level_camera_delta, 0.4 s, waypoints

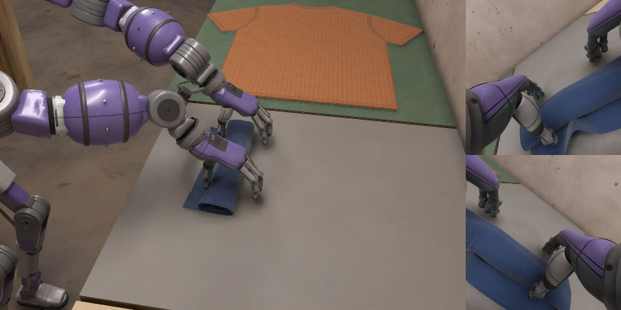R 1 663 733, 10 100 -2, 98 -10 -17, 84, tips 15 -3 125, 21 97 126, 4 97 126, -13 98 122. L 28 663 898, 9 100 -2, -98 10 17, 86, tips 15 4 124, 21 -97 126, 4 -97 126, -12 -97 121. Base. Camera 1508, 0 62 78, 100 -1 0

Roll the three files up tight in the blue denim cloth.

R500481500500500500499t500500499i500500500m500500500r500500500 L500481500500500499499t500499500i500500500m500500499r500500500
